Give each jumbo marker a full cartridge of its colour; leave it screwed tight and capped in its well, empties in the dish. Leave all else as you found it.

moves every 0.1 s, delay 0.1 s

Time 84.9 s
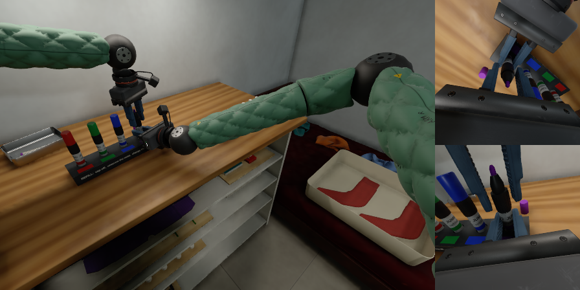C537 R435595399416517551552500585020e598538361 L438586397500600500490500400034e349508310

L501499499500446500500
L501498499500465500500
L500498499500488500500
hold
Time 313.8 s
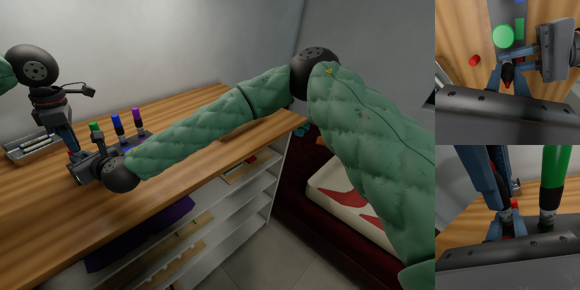C537 R403596364416517551552500585020e561535364 L406586362500600500548500412024e319536271

L501499499501545500500e501501502
L501498499500553500500
L501498500500554500500
L501498500500555500500e501502504
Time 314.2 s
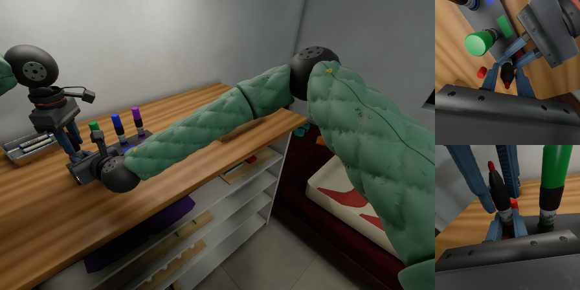C537 R403595364416517551552500585020e561535364 L406586362500600500485500401034e319536271

L501499499500555500500
L501498499500556500500
L501499498500555500500e501502503
L501498499500555500500
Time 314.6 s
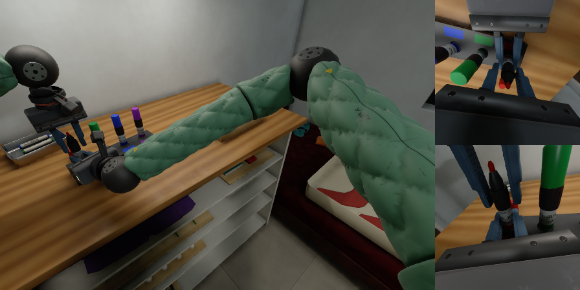C537 R403596364416517551552500585020e561535364 L406587362501600500425500434034e319537271

L501498499500555500500
L501498499500543500500
L501498499500522500500e501498502
hold
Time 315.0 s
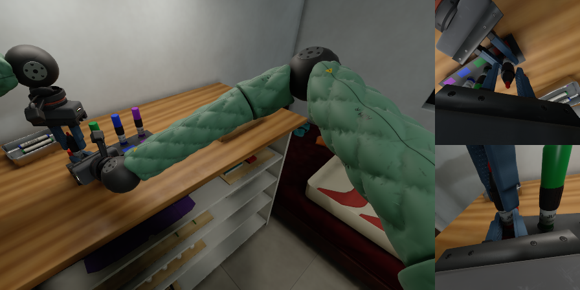C537 R403596364416517551552500585020e561535364 L406587362501600499400501506034e319538271

hold
hold
hold
L500499499501498501466
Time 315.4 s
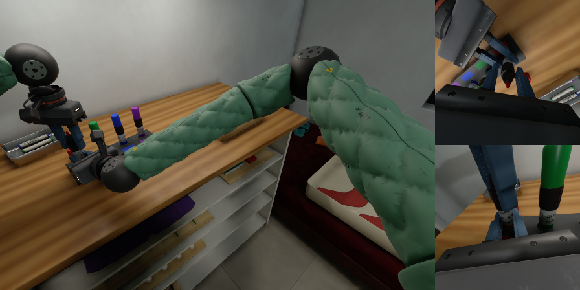C537 R403595364416517551552500585020e561535364 L406586362501600499400501507034e319537271

L500498499501493501500
L501498499500475500500
L501497499500457500500
L501497499500448500500
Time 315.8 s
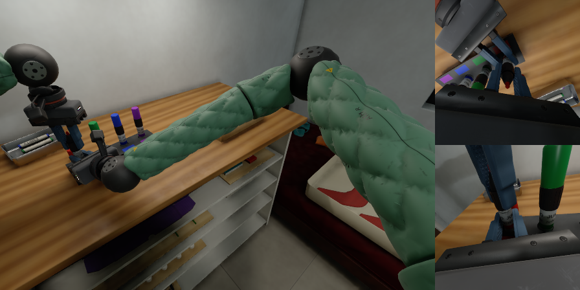C537 R403595364416517551552500585020e561535364 L406586362500600500404500473024e319537271

L501497499500445500500e501497502
L501497499500444500500
L501497499500445500500
L501497499500446500500e501497502
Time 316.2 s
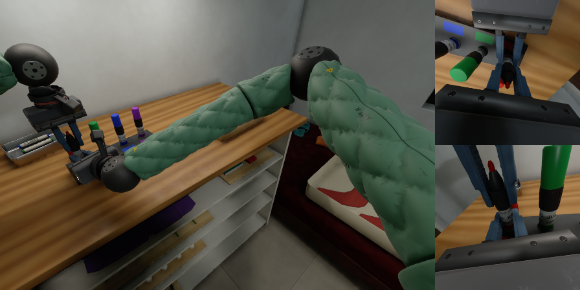C537 R403595364416517551552500585020e561535364 L406586362500600500444500417024e319536271

L501495499500444500500
L501493499500445500500
L501493499500444500500
L501496499500456500500e501497502
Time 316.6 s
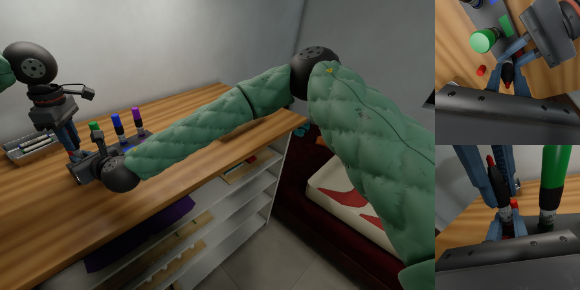C537 R403595364416517551552500585020e561535364 L406585362500600500531500405024e319536271

L501498499500478500500
hold
hold
hold
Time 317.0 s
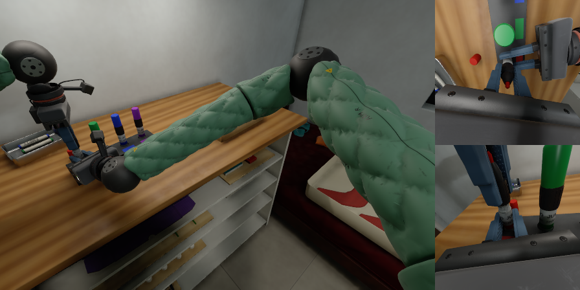C537 R403595364416517551552500585020e561535364 L406585362500600500549500413024e319535271

L501492499
L501484498
L499472495500502500500
L496468490500504501500
L488487479500508500500
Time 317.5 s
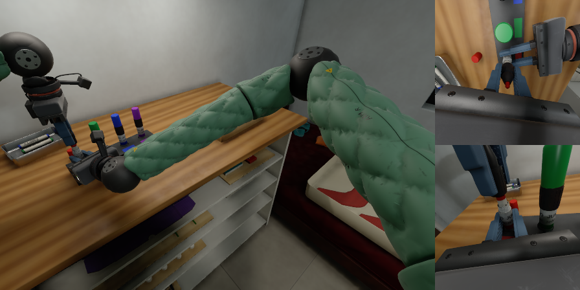C537 R403595364416517551552500585020e561535364 L405577361500600500547500412024e319533269

L481516470500512500500
L478535467500513500500
L482541470500512500500
L486542474500510500500
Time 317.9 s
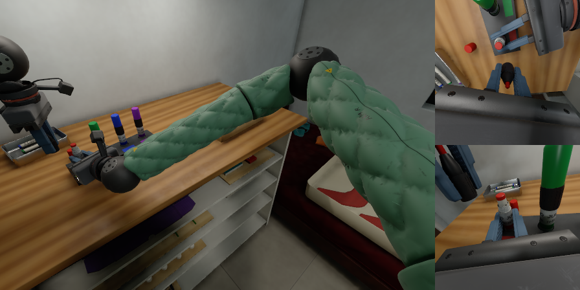C537 R403595364416517551552500585020e561535365 L397585350500600500532500405024e314544254

L488540479500508500500
L491536485499506501500
L495532490500504501500
L499523495500502500500
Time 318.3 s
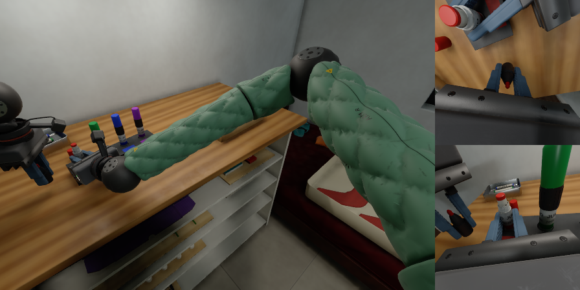C537 R403595364416517551552500585020e561535365 L393602342500600499522499402024e312551245

L500515497
L500506499
hold
L501499499
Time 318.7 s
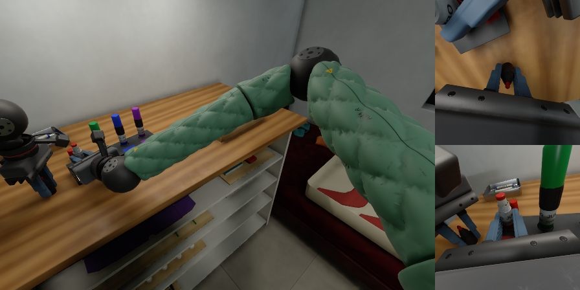C537 R403595364416517551552500585020e561535365 L392608341500600500521500402024e312552244

hold
L501499499500500500512
hold
hold
hold
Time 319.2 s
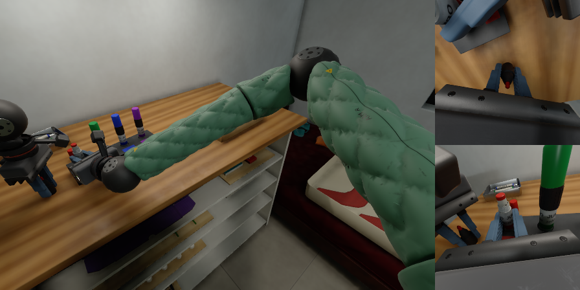C537 R403596364416517551552500585020e561535365 L392608341500600500521500402036e312552244

L501497499
L501490499
L501480499
L501465500
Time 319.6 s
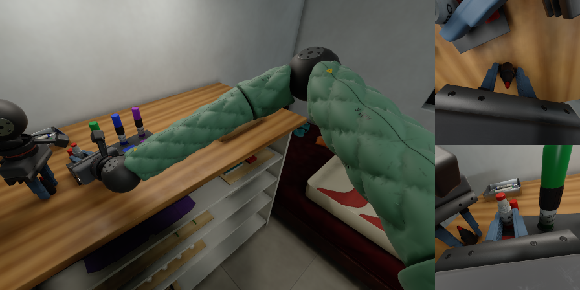C537 R403595364416517551552500585020e561535365 L392606341500600500521500402036e312552244

L502454501e502488507
L508449508500499500500e503481517
L514449517500498500500
L520455528500497501500
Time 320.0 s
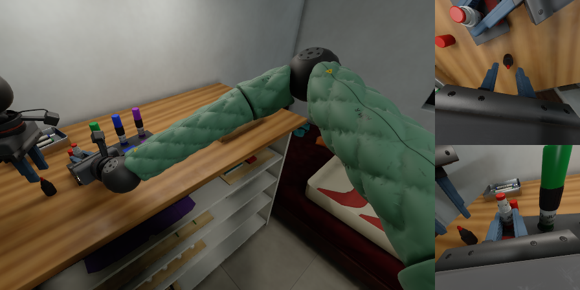C537 R403596364416517551552500585020e561535365 L394587344500600500522500402036e313545251

L525462536500497501500
L526480537500497500500
L523500531500497500500e514481538
L514518519
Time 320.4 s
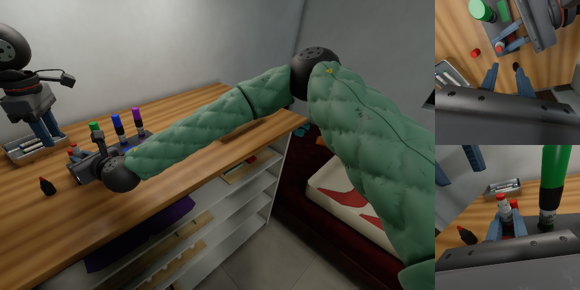C537 R403595364416517551552500585020e561535364 L403575358500600499526499403036e319534269

L507526508
L502524500
L501515498
L501507499
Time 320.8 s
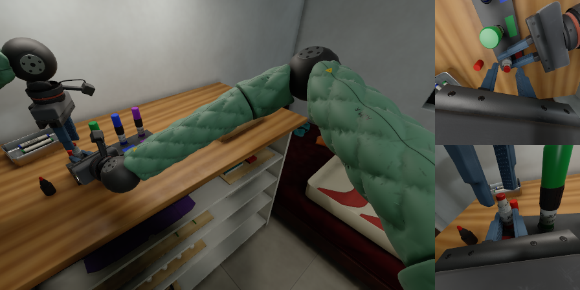C537 R403595364416517551552500585020e561535364 L406585362500600500527500404036e320535271

hold
hold
hold
L501498499500500500464
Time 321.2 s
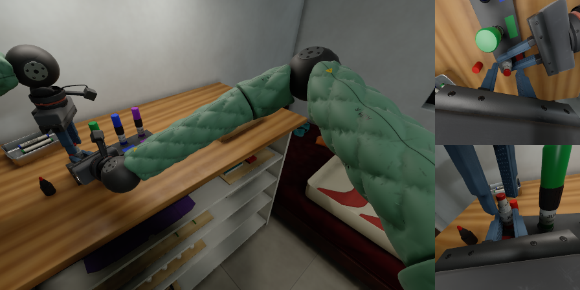C537 R403595364416517551552500585020e561535364 L406587362500600500527500404036e319536271

hold
hold
hold
L501497498
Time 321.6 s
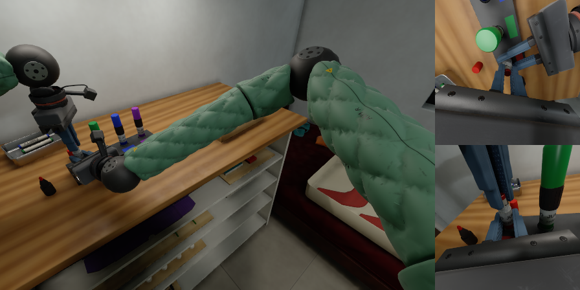C537 R403595364416517551552500585020e561535364 L406586362500600500527500404012e319536271

L501492498
L501485499
L501473499
L501462499e502489502
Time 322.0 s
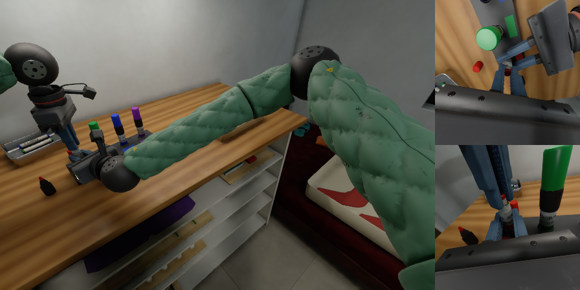C537 R403594364416517551552500585020e561535364 L406584362500600500527500404012e320535271

L501452499e503486503
L501450499e503486503
L499454500501499499500e503489502
L494458503501497497500e500494498
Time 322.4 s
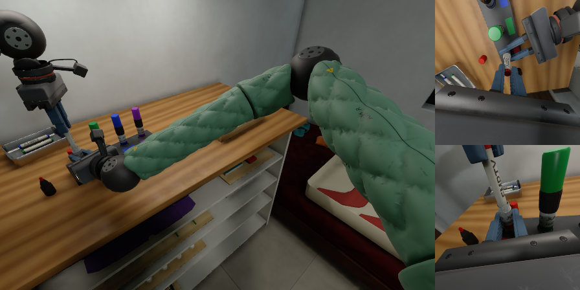C537 R403594364416516551552500585020e561535364 L406567362500600500527500404012e321529271

L480471508503493491500e493508485
L465489514505488485500e487522472
L453505517508485481500e484531461
L451512519510485480500e485533458
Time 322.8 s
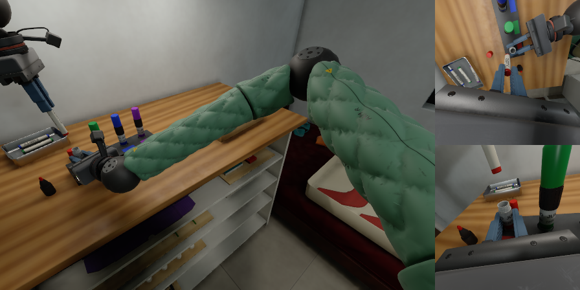C537 R402595364416517551552500585020e560535364 L397558365512599505536500407012e318533264

L450516521511484480500e488533460
L451517522512484481500e491530462
L449518522513484482500
L447517522515483483500
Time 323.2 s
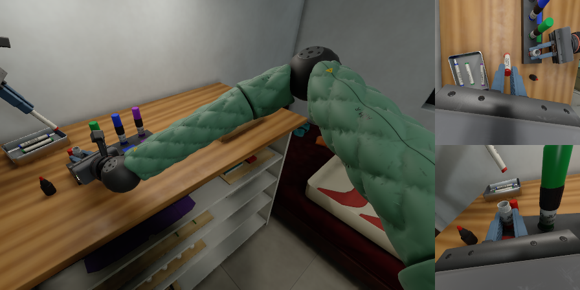C537 R403595364416517551552500585020e562535364 L374565376539588528559499419012e312549243

L448517522516483484500
L450518521516484485500
L454523520515486487500
L462525516513488490500
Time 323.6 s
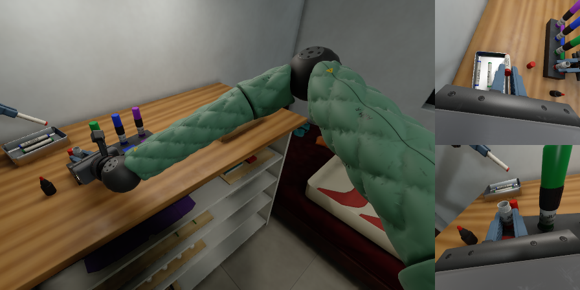C537 R403595364416517551552500585020e562535365 L351573385548568556576499435012e311557230

L476522510509492494500
L489518504505496497500
L498509501
hold
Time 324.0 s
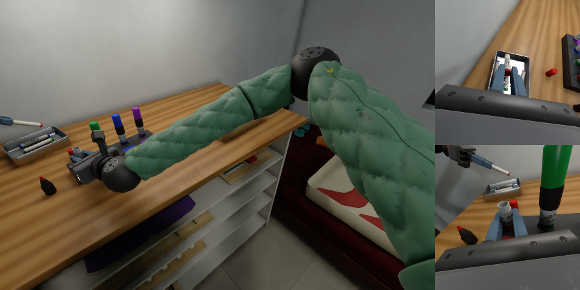C537 R403595364416517551552500585020e562535365 L342583389547557567582500443012e312559226

hold
hold
L502503499
L502510499
L502519499500499500500
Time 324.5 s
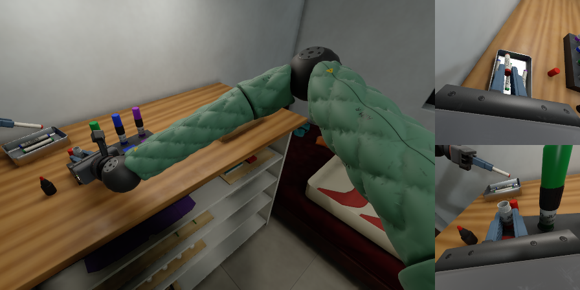C537 R403595364416517551552500585020e562535365 L342584389547557567582500443012e311559226

L501523499
L501521498
L501514498
L501506499
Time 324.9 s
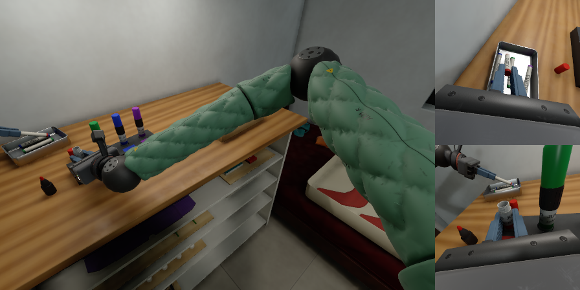C537 R403595364416517551552500585020e562535365 L342594389547557567582499443012e312560225

hold
hold
hold
L502501500500500500520
hold
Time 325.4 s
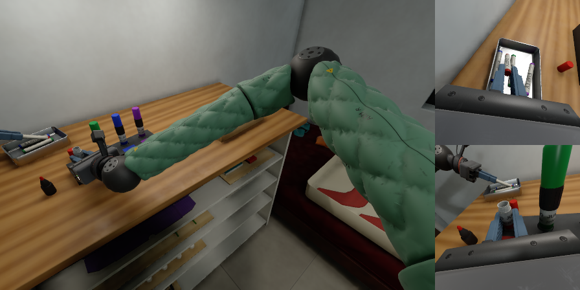C537 R403595364416517551552500585020e562535365 L342595389547557568582500443012e311560225

hold
hold
hold
hold
